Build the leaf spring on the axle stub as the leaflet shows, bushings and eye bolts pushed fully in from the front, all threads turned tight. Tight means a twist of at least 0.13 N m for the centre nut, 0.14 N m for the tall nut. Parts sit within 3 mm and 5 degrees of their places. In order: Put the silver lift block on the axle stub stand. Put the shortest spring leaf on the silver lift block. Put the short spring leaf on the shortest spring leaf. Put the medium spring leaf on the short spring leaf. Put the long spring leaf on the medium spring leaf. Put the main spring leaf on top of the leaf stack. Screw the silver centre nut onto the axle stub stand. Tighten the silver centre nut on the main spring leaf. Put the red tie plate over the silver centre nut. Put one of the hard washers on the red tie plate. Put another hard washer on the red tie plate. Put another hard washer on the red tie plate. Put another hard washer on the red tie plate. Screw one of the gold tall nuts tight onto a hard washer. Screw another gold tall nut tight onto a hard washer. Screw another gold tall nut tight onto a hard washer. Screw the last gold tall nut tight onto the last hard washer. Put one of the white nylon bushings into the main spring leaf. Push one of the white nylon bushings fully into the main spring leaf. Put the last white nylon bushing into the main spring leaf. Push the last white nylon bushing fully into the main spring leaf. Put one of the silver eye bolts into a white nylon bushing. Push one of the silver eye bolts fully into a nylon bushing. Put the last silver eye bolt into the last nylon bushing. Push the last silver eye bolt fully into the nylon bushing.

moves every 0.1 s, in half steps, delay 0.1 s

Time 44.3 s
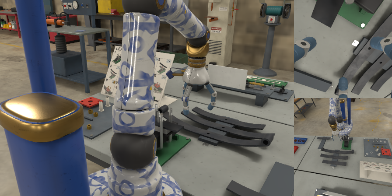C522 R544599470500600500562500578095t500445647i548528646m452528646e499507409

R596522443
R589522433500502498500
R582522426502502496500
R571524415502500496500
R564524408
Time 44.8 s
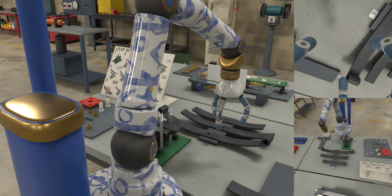C522 R568605454501600502563497578095t500445647i548528646m452528646e506508412

R552522403502500498500
R545522398
R539520395500500496500
R537520393e515502489
R535520393500500498500e521504494
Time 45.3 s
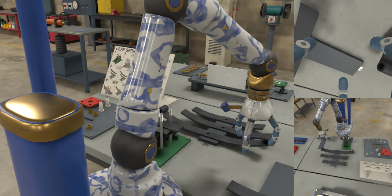C522 R580612428503600504562495578095t500445647i548528646m452528646e511508407

R535522395
R535524395500502498500
R532526403500500498500
R523536432500500498500
R512544465
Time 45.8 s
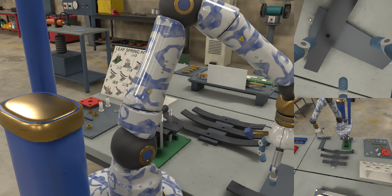C522 R589618401504600506562493578095t500445647i548528646m452528646e519510405

R503532488
hold
hold
hold
hold
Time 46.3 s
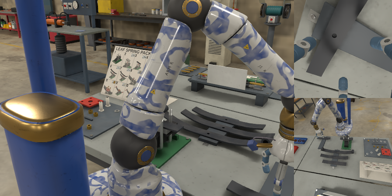C522 R590623399505600505563493578095t500445647i548528646m452528646e524512406

hold
R500500502
R502500502
hold
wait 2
R498522502
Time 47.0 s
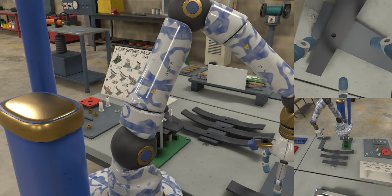C522 R590623399505600505563493578095t500445647i548528646m452528646e524512406

R498546504
R500556504502500500500
R500550502
R498538500
R498526502
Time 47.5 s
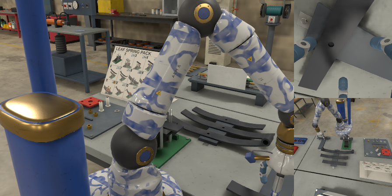C522 R590635400504600506563493578095t500445647i548528646m452528646e530516408

R500520502
R500516500
R500510498
Rt500501500i496497500m505497500
hold
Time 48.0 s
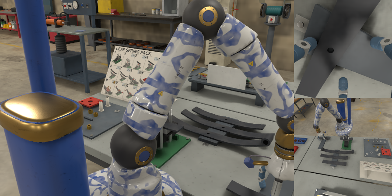C522 R590638400504600505563494578094t500446646i548528646m452528646e533517409

Rt500501500i495497500
Rt500503501i495498500m504497500
Rt500505501i495498500m504497500
R502506502t500506501i496498500m504497500
Ri496497500m504498500
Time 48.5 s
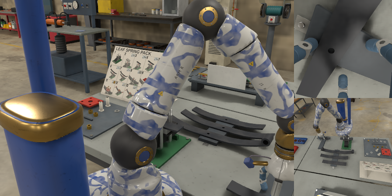C522 R590638399503600504563494577082t500448646i541524646m459523646e533518409

Ri496497500m504498500
Ri496497500m504498500
Ri496498500m504498500
Ri496498500m504498500
Ri496498500m504498500
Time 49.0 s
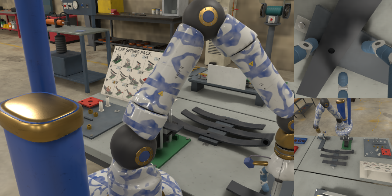C522 R590638399503600504563495578073t500448646i536520647m464521646e533518409

Rt500501500i496498500m504498500
Ri496498500m504498500
Ri496498500m504498500
Rt500501501i496497500m504497500
Ri496497500m504497500
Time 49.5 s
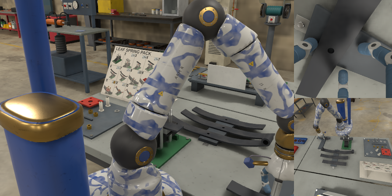C522 R590638399503600504563494578066t500447646i530517647m470518646e533518409

Ri496498500m504498500
Ri496498500m504498500
Ri496498500m504498500
Rt500501500i496498500m504498500
Ri496498500m504498500
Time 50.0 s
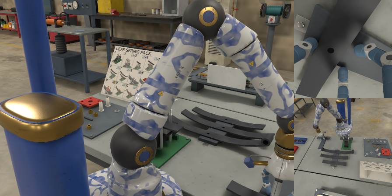C522 R590638400503600504563494578057t500447646i524514647m476514646e533518409

Ri496498500m504498500
Ri496497500m504498500
Ri496497500m504498500
Ri496497500m504497500
Ri496498500m504497500
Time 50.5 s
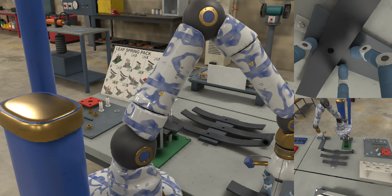C522 R590638400504600505563494578048t500447646i519510647m481511646e533518409

Ri495498500m504497500
Ri495498500m504498500
Ri495497500m504498500
Ri495497500m504498500
Ri495497500m504497500
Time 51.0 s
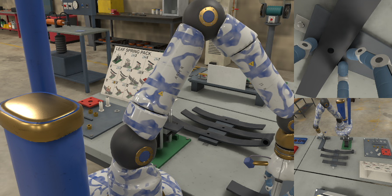C522 R590638400504600505563494578039t500447646i512507647m487508647e533518409

Ri495497500m504497500
Ri495497500m504497500
Ri495497500m505498500
Rm505497500
Rt500502501i498498499m502499499
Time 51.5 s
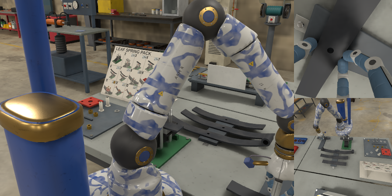C522 R590638400504600505563494578031t500446646i507504648m492505647e533518409

Rt500522498i478487483m521488484
Rt500541489i462478459m537479461
Rt500553479i456475439m543476442
Ri457475441m542476444
Rt500548481
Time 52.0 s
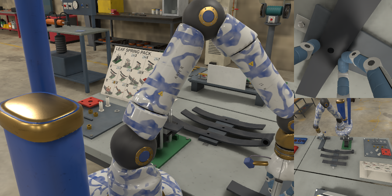C522 R590638399504600505563494578020t500457644i504502646m495503645e533518409

Ri457475440
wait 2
R500498502m542476443
R500486502
R500464504
R499440506
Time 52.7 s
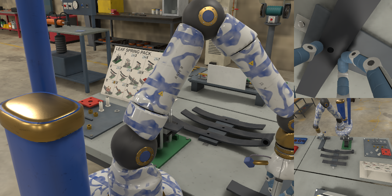C522 R590637400504600505563494578020t500457644i504503646m495503645e532517408

R496416516500500500500
R491404527498500500500
R483406547
R477416564498500502500
R474432578
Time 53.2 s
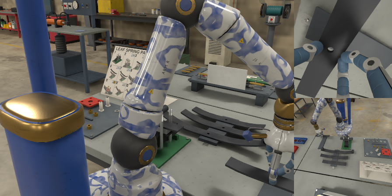C522 R588617406505600506563493578020t500457644i504503646m495503645e518510405

R471448589498498502500m542476444
R468462597498498502500
R466470601
R466474601
R464476599500500502500
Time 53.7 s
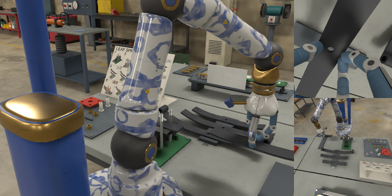C522 R580605429504600504562495578020t500457644i504503646m495503645e509507404

R458476596498500502500
R450474593
R443474589500498502500
R435474582
R426474573
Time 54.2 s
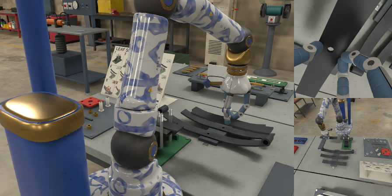C522 R568599453503600503562496578020t500457644i504503646m495503645e505507408

R417472566498500502500
R412472555
R409474547
R404476538500498502500
R400474534500498504500
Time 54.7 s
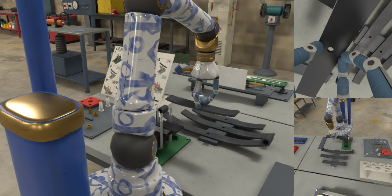C522 R546593469502600502562497578020t500457644i504503646m495503645e499506407

R398474532
R400478530
R405496528498500502500
R417516526
R448534517498498504500
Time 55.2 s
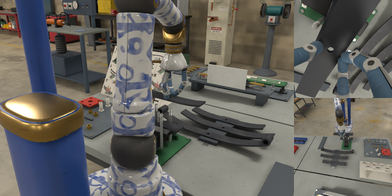C522 R520588478502600501562498579020t500457644i504503646m495503645e495505403

R479542506
R498530500
R500510498
hold
hold
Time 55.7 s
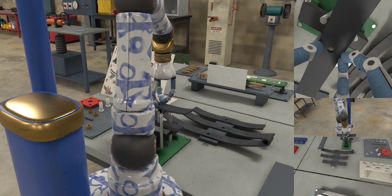C522 R513597480500600500561500579020t500457644i504503646m495503645e494506407

R500502498
R500510498
R500512498
R500510500
R500504500
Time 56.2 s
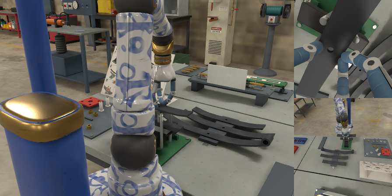C522 R513599480500600500561500579020t500457644i504503646m495503645e494506407

hold
hold
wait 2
R500504500
R500512498
R500512498
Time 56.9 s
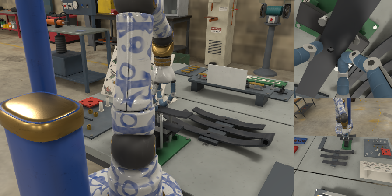C522 R513600480500600500561500579020t500457644i504503646m495503645e495506408

R500508500
R500502500
R500500500
hold
hold
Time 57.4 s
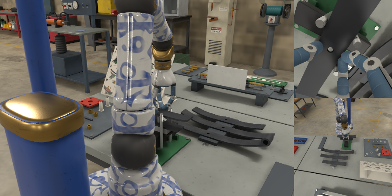C522 R514603480500600500561500579020t500457644i504503646m495503645e495506409

hold
R500504500493502505500
R502514502487502511500e498510538
R502522504489502509500
R502524502493502505500
R500526500
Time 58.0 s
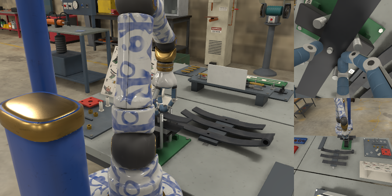C522 R514606480495600494562508578020t500457645i504503646m495503645e495508415

R500528500500500500500
R498520498507500495500
R498512498511500491500
R498502498
R498500498
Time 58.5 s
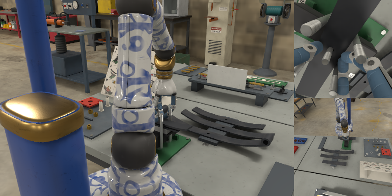C522 R514612480498600497562504578020t500457645i504503646m495503645e494508416

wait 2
Rt500542482i458475442m541476445
R500496498t500532491i470482467m529483469
Rt500508500i498499493m500500495
R500494498t500490502i535520501m462522502
Rt500487501i546526500m454526501
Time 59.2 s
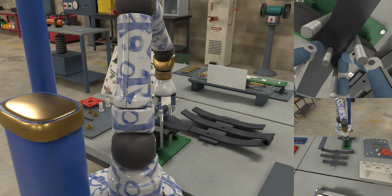C522 R514612480499600498562503579021t500457645i505504645m495504644e494508415

R500492500t500485501i550527499m450526499
R500476500t500494500i526514498m467517495
R500456500500500498500t500499500i506503499m492504499
R500446498t500501500i496498501m505497501
R500444500500500500500m509495502
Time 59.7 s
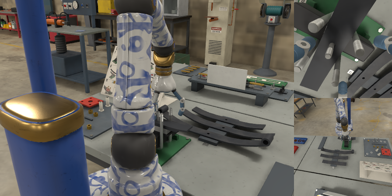C522 R514607480499600498562502578106t500444647i552530645m443533644e494507412

R509444507m507497502
R525450515502500500500
R553476530502500498500
R580502544
R593516552500500498500
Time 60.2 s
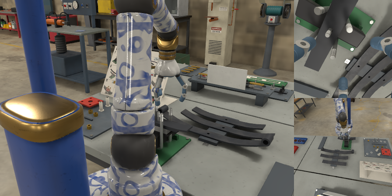C522 R519595483499600500562501578095t500445647i548528646m452528647e495507411

R595518552502500496500
R593518550504498496500
R593520552
R595520554504500496500
R593520552
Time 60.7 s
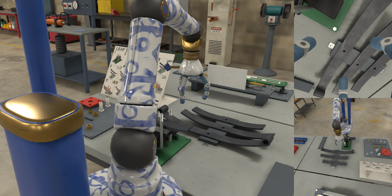C522 R543599497500600500562499579095t500445647i548528646m453528647e503515430

R593520552504500496500
R593520552
R593520554504498496500
R591520554
R589528553504500496500
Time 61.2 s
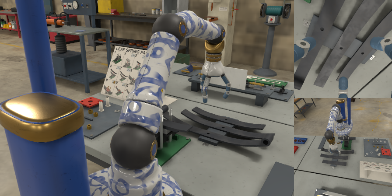C522 R568604511502600502562497579095t500445647i548528646m453528647e518531446

R585538551504500496500
R572556546
R554572540504498496500
R533572530
R516558518504500498500
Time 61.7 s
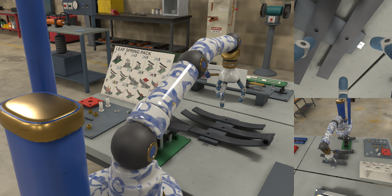C522 R588615523504600504561494579095t500445647i548528646m453528647e536560456

R505532509
hold
R500500500
hold
hold
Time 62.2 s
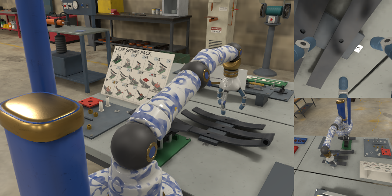C522 R590623525504600506561493579095t500445647i548528646m453528647e538567457

R513506515507500495500
R525514531515502487500
R536522542522502482500
R539524548524502478500
R541524550526502479500
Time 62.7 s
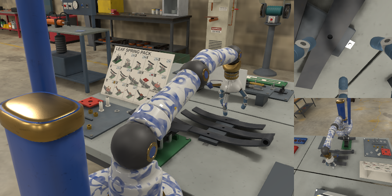C522 R595626531512598515561481577095t500445647i548528646m453528647e537566457

R538522546524504482500
R527518531517502488500
R516518520511500491500
R507518509
R502518502
